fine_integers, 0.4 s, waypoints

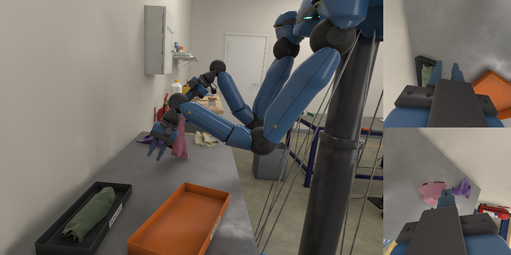R 535 -178 304, 67 -8 -74, 54 -63 56, 2. L 608 108 131, 38 0 -93, -93 3 -38, 27. Base. Camera 417 973 469, 6 -97 -24, -100 -8 5
53545,-17804,30372,23894,10867,8752,182,60814,10838,13124,-19804,20384,-3918,2685,0,0,0

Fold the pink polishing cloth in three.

56955,-16628,34367,21326,13829,8531,0,60828,10850,13111,-19800,20377,-3946,2685,2,7,1
